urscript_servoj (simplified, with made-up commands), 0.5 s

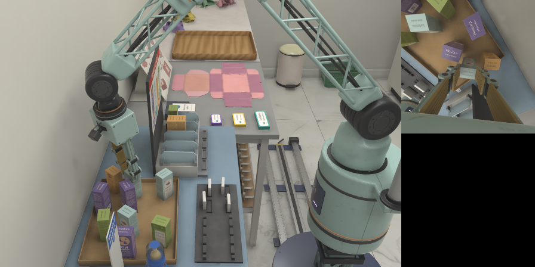R joints -10 39 96 -6 52 150, 791 106 111, -11 -10 -99, 69 -72 0, 44. Torso joints 63. Camera 556 1067 914, 1 -83 -56, -100 -1 0
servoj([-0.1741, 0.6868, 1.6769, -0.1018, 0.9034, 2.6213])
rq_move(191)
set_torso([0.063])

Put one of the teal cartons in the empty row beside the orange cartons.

servoj([-0.1781, 0.5691, 1.6672, -0.1093, 1.0126, 2.5015])
rq_move(195)
